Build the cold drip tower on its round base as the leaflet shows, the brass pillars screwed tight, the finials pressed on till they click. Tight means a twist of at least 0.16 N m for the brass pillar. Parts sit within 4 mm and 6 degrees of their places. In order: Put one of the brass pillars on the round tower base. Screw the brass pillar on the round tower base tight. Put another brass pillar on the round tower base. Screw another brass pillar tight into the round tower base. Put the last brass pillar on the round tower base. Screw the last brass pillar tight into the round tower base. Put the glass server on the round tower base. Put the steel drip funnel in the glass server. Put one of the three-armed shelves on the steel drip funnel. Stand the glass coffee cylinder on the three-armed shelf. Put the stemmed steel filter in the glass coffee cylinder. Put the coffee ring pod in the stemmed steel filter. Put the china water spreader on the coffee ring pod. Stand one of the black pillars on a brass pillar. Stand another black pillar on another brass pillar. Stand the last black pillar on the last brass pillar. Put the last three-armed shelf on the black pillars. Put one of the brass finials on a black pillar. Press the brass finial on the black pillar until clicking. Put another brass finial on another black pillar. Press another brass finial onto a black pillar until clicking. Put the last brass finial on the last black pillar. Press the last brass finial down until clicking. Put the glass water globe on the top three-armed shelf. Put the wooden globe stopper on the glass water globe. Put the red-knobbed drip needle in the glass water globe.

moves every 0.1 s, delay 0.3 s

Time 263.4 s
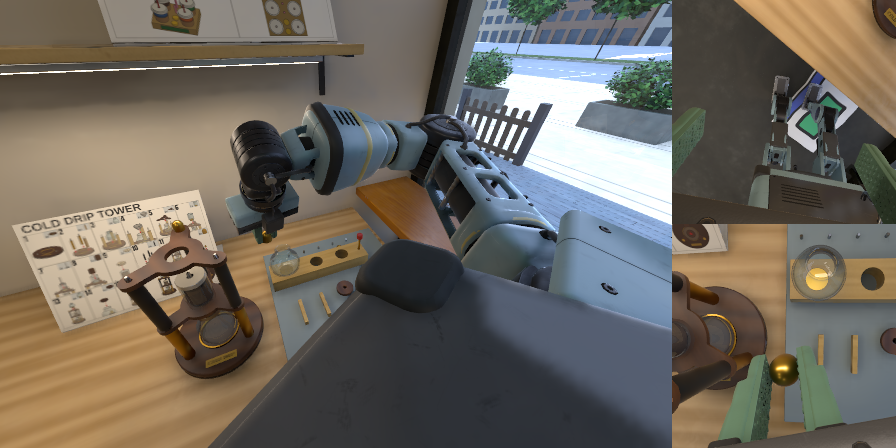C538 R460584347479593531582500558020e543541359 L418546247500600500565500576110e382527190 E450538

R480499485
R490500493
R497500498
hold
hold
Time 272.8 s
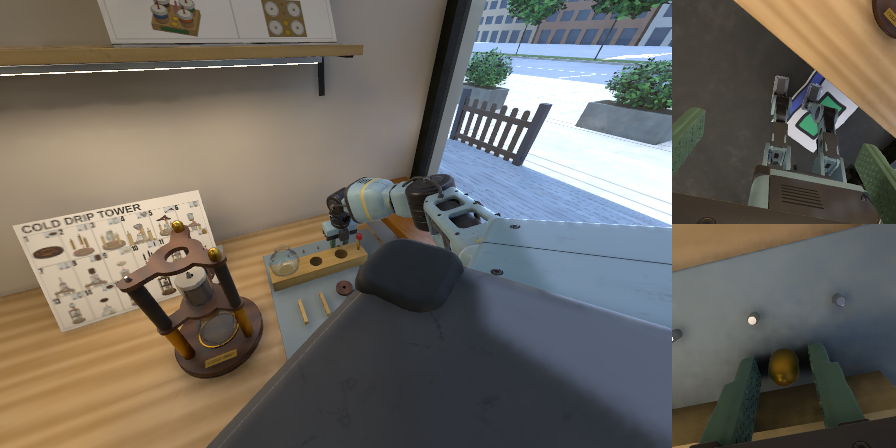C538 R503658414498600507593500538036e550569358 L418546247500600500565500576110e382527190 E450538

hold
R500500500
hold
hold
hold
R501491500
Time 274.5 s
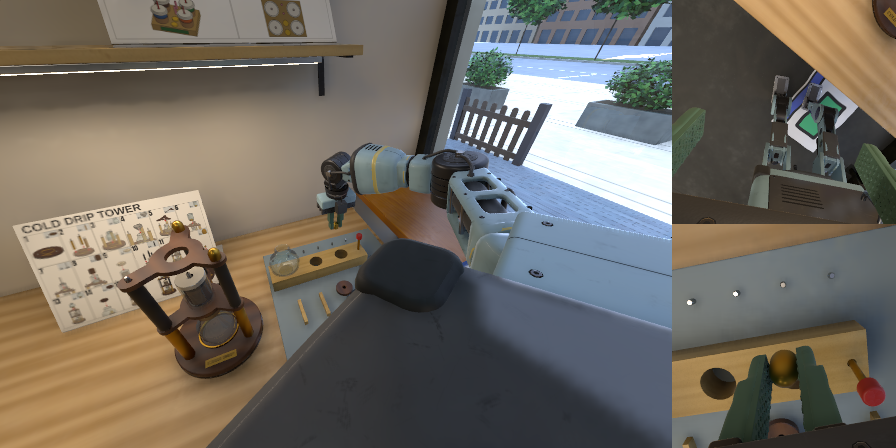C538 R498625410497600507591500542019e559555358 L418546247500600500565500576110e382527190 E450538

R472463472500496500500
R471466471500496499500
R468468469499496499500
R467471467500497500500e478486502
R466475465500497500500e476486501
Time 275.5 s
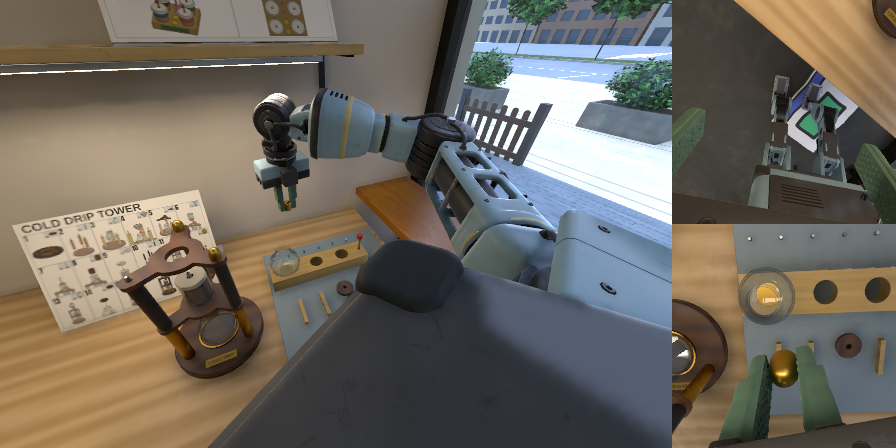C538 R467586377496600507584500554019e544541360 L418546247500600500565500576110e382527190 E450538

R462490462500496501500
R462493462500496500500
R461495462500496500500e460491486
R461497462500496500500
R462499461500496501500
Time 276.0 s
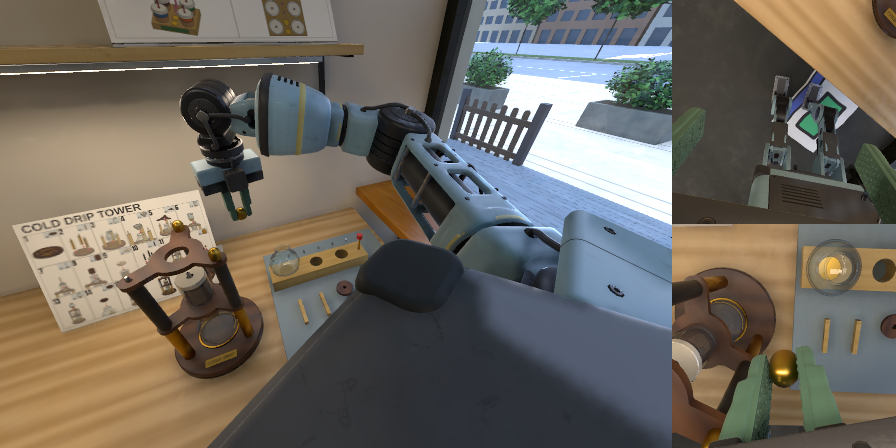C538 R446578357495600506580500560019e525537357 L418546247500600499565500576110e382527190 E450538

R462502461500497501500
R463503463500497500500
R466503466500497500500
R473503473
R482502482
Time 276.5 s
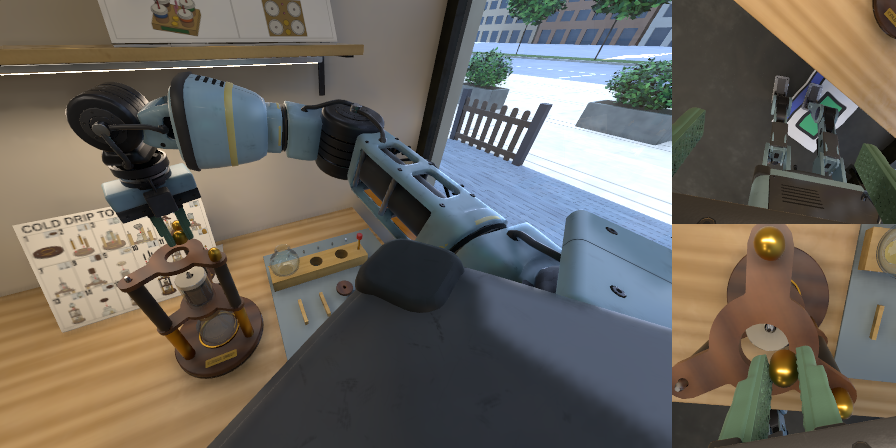C538 R424577335495600506575500566019e502534347 L418546247500600499565500576110e382527190 E450538

R492502491
R498501498
hold
hold
hold
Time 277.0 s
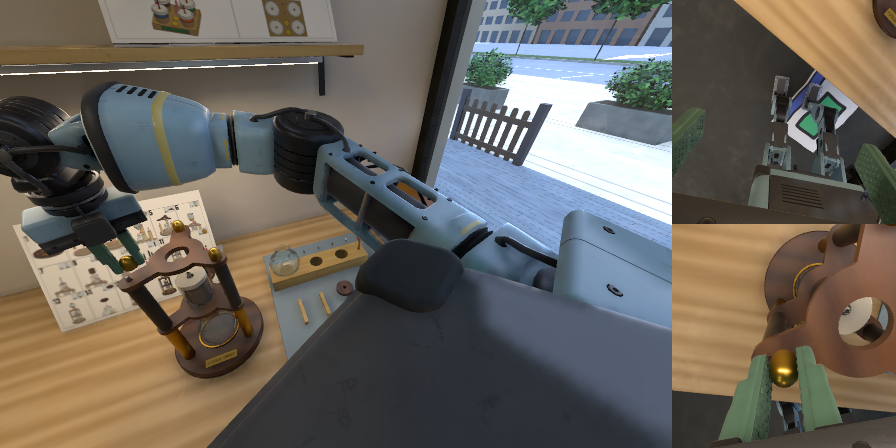C538 R412579323495600506574500568019e489535338 L418546247500600500565500576110e382527190 E450538

R499500498
R498501496
R498501495
R498501495
R498501496
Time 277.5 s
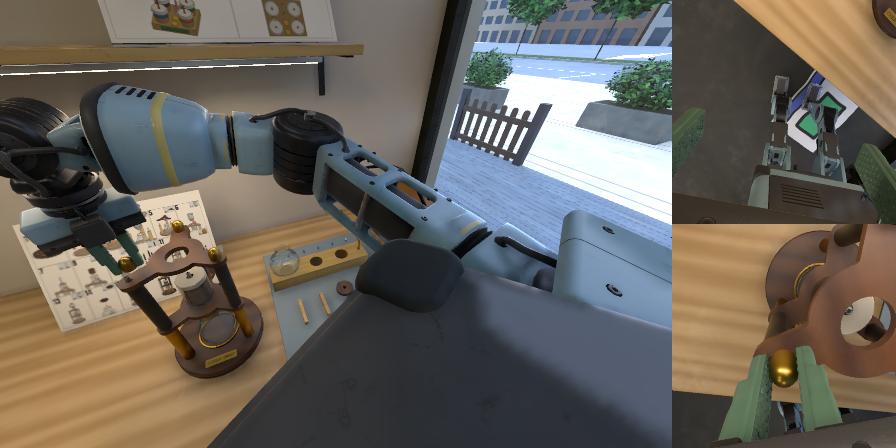C538 R411579322495600505574500568019e489535338 L418546247500600500565500576110e382527190 E450538

R498502496
R499503497
R500503499
R500503500
R500504500
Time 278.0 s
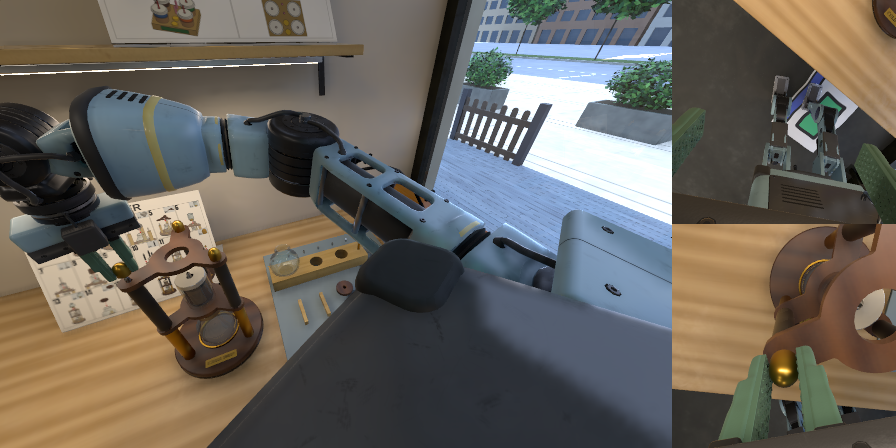C538 R410580320495600506574500568019e487535337 L418546247500600500565500576110e382527190 E450538

R500505500
R500505500
R501504500
R501504500
R500502500
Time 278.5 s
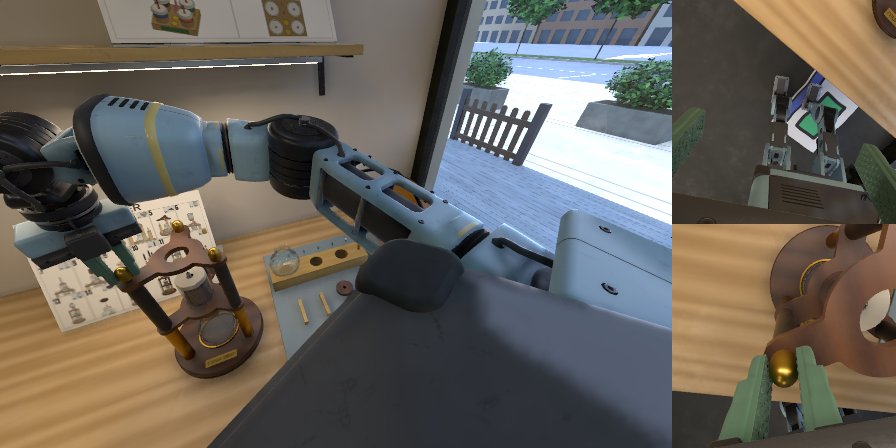C538 R410582320495600506574500568019e487536337 L418546247500600500565500576110e382527190 E450538

hold
hold
R500500500500500499510
hold
hold
hold
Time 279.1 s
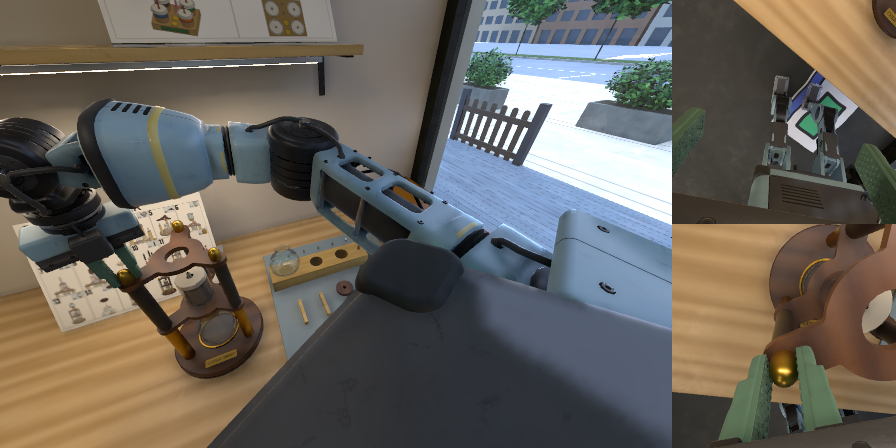C538 R410583320495600506574500568019e487537337 L418546247500600500565500576110e382527190 E450538

R500496500
R499488501
R499484501
R500485500
R500489500
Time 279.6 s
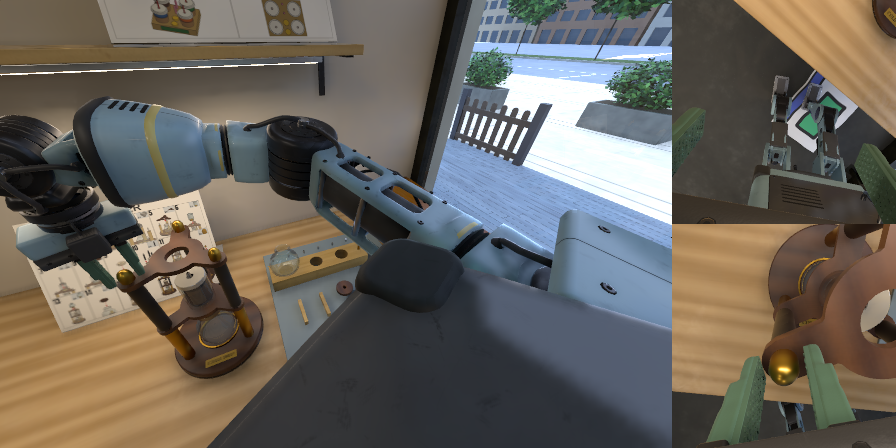C538 R410582320496600505574499568029e487536337 L418546247500600500565500576110e382527190 E450538

hold
hold
R500500500500500500471
R500500500
hold
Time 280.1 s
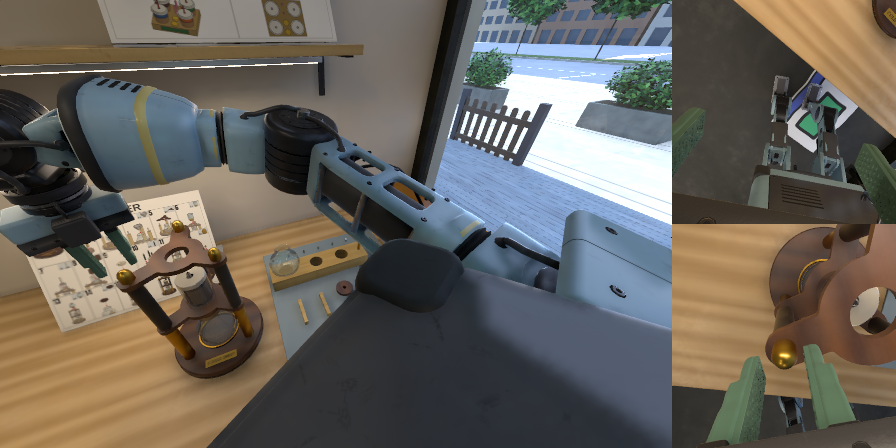C538 R410576320496600506574500568029e487533336 L418546247500600500565500576110e382527190 E450538

hold
R500501500
R500504500
R500507500
R500507500
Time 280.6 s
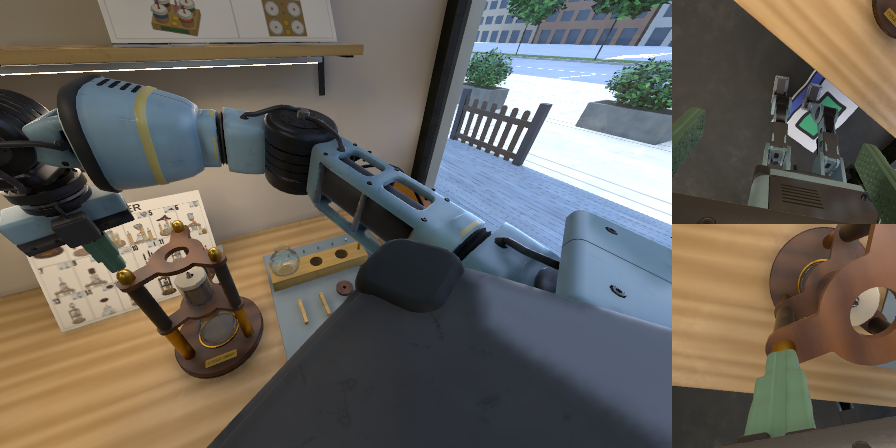C538 R410576320496600506574500568000e487533336 L418546247500600500565500576110e382527190 E450538

R500506501
R499509501
R499511501
hold
hold
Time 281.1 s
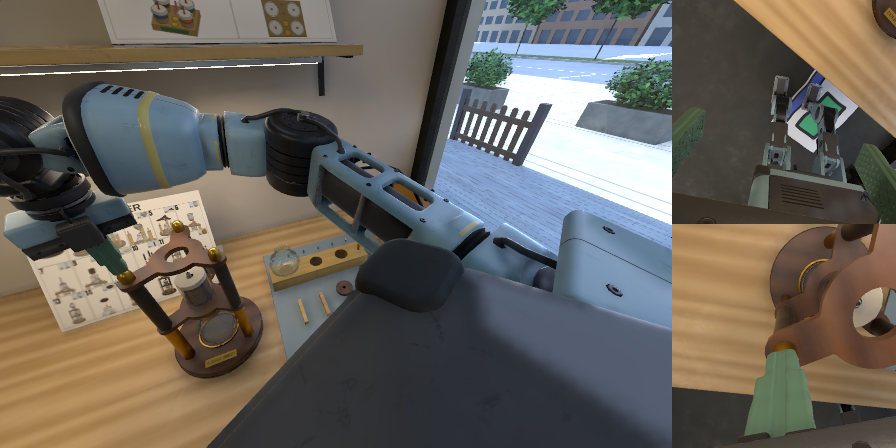C538 R410578320495600505574500568000e486534336 L418546247500600500565500576110e382527190 E450538

R500504501
R500498501
R500496501
hold
hold
hold
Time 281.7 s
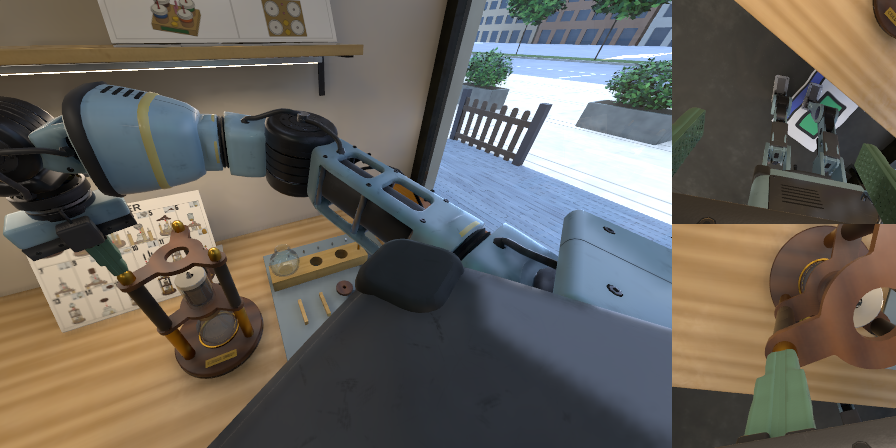C538 R410578320496600505574500568000e487534336 L418546247500600499565500576110e382527190 E450538

R499499500
R500496501
R504485504501500501500
R509476509501501502500
R518474517501502502500
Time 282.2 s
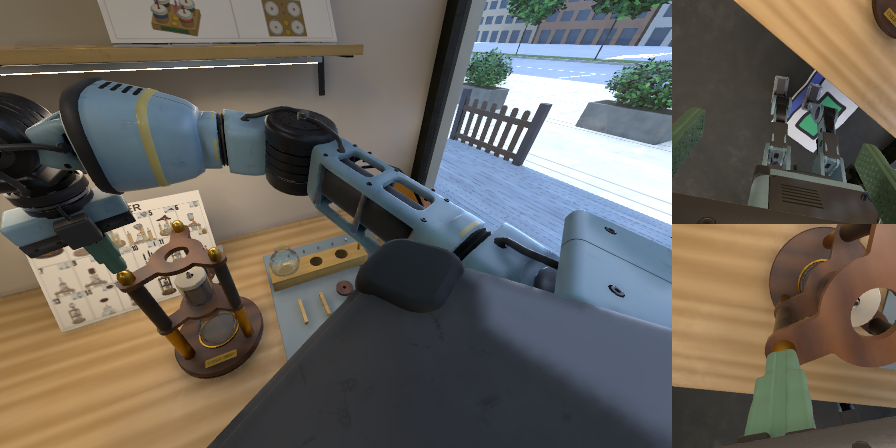C538 R410577320496600506574500568000e487534336 L418546247500600500565500576110e382527190 E450538

R526480526502502502540
R533490534503503503540e537493525
R537501538503503503540
R537512538503503502540
R535521536503503502533
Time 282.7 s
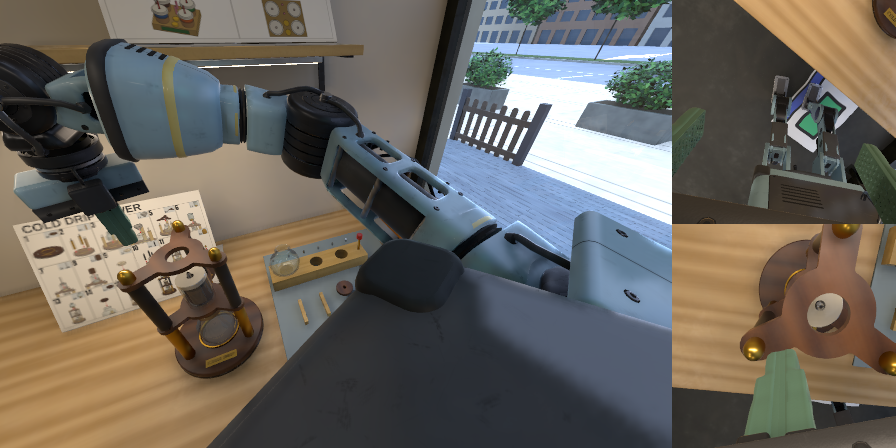C538 R417566328492599508575500566001e495529341 L418546247500600500565500576110e382527190 E450538

R532527534504503503500
R530532532504503502500
R528535529503503502500
R527539528503503503500
R525541527504503503500
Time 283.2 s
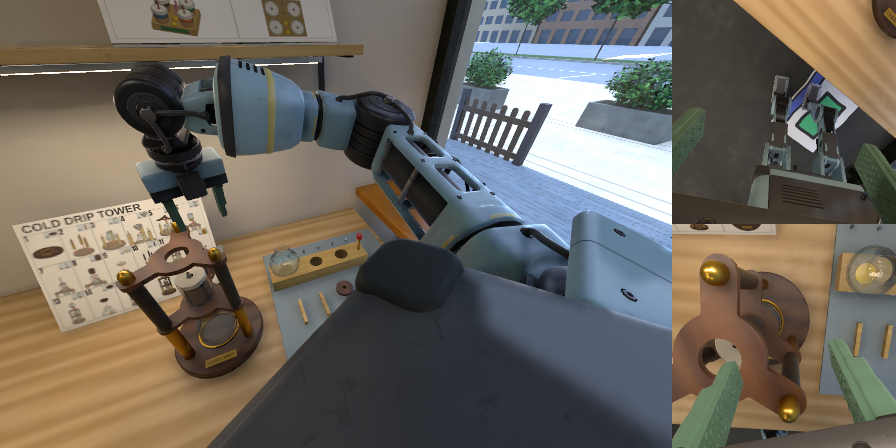C538 R437574348487598515579500562063e519533355 L418546247500600500565500576110e382527190 E450538

R524542525504503502500
R523544524504503502500e528516503
R521545523504503503500
R519543522503502503500
R518541520503502502500
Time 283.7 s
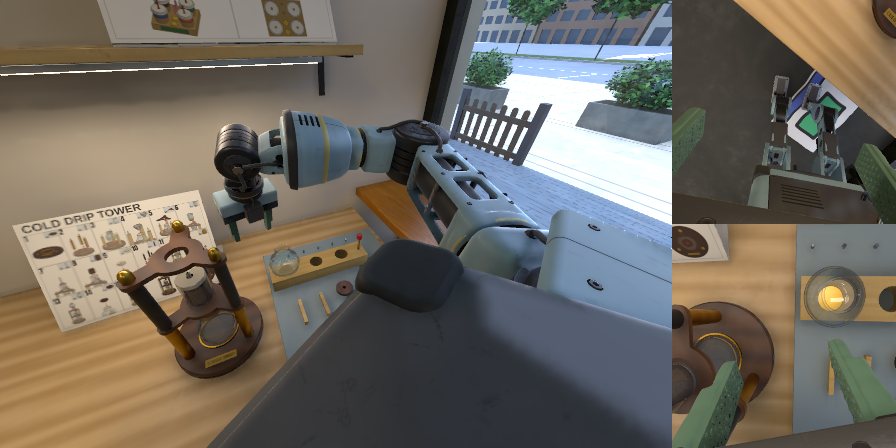C538 R452595363484596523582500557063e537545360 L418546247500600500565500576110e382527190 E450538

R514532515
R510521510
R505510505
hold
hold
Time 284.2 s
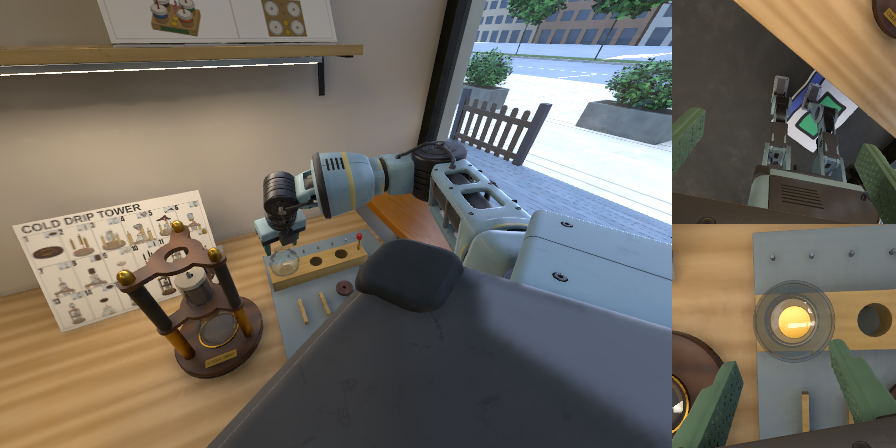C538 R462618374481594529584500554063e549553360 L418546247500600500565500576110e382527190 E450538

R500500500
R499501501
R496503507
R492507512
R491511514
R492515513
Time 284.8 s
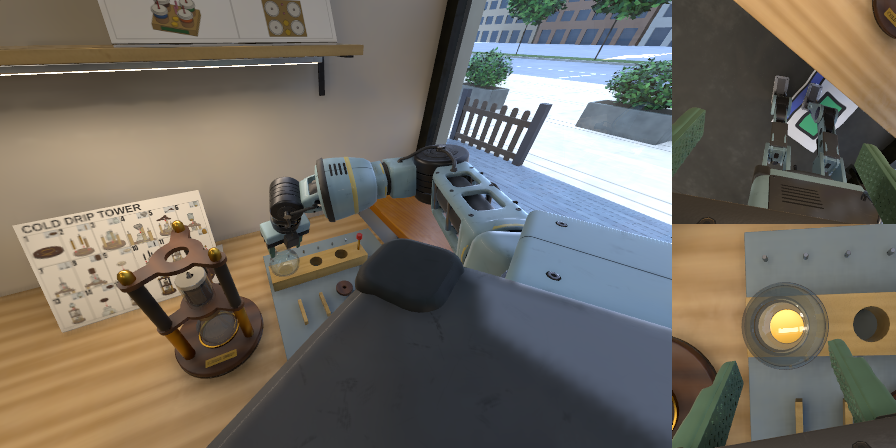C538 R463621375481594529584500554063e550554360 L418546247500600500565500576110e382527190 E450538

R496515508
R499512502
R500508500
R500505500
hold
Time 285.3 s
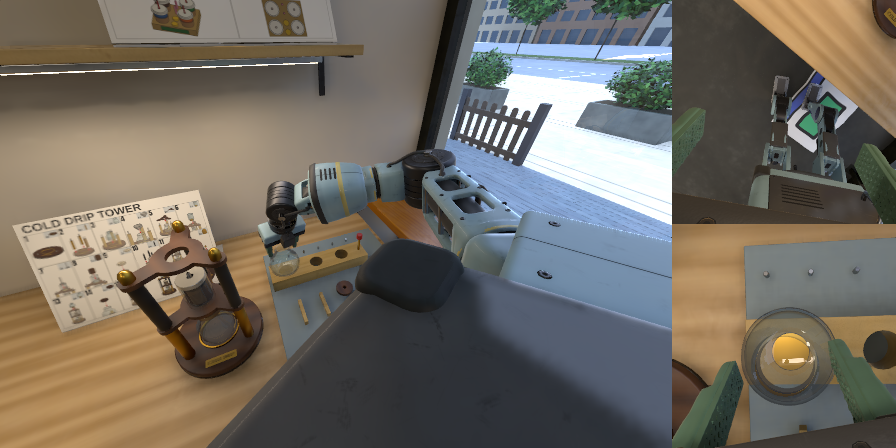C538 R460627381481594529584500554063e545557360 L418546247500600500565500576110e382527190 E450538

hold
R500499500500500500475
hold
R500500500
hold
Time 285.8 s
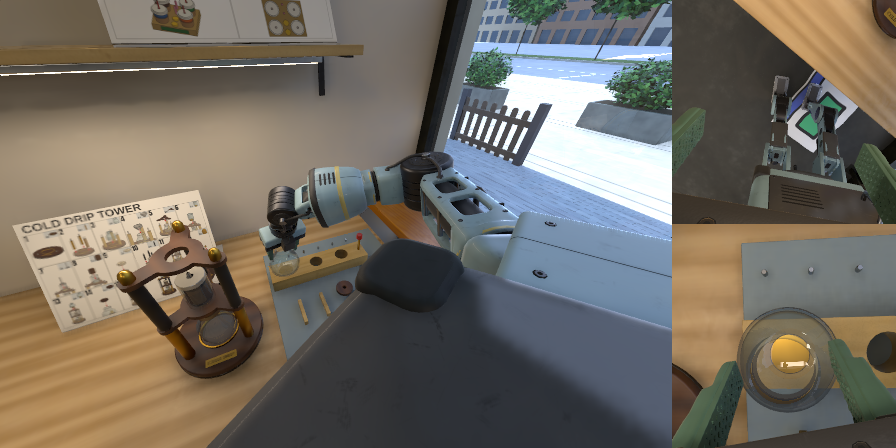C538 R459629381481594529584500554063e545558360 L418546247500600500565500576110e382527190 E450538

hold
hold
R500492500
R500483500
R500474500
R500468499e502485501
